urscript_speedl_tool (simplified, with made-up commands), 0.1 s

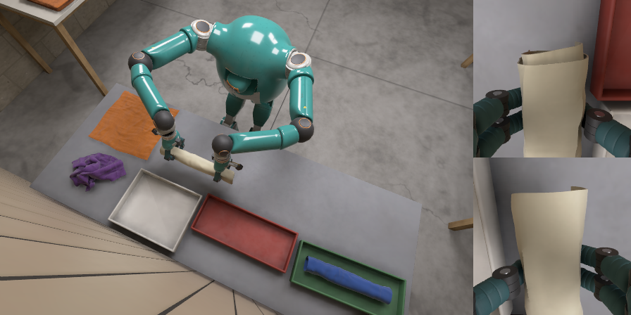R -246 980 467, -2 100 -6, 40 7 91, 34, tips 0 -26 145, 12 26 147, -12 26 146. L -39 982 375, -3 100 -6, -42 -7 -90, 34, tips 0 26 145, 12 -26 147, -12 -26 146. Base. Camera 1116, 2 91 42, 100 -2 0

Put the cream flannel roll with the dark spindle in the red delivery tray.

right: speedl(in_tool([0.000, 0.000, 0.000, 0.00, 0.00, 0.00]), a=5)
right: rq_move(216)
right: set_thumb([0.000, 0.000, 0.000])
right: set_index([0.000, 0.000, 0.000])
right: set_middle([0.000, 0.000, 0.000])
left: speedl(in_tool([0.000, 0.000, 0.000, 0.00, 0.00, 0.00]), a=5)
left: rq_move(216)
left: set_thumb([0.000, 0.000, 0.000])
left: set_index([0.000, 0.000, 0.000])
left: set_middle([0.000, 0.000, 0.000])
set_base([0.017, 0.042, 0.00])
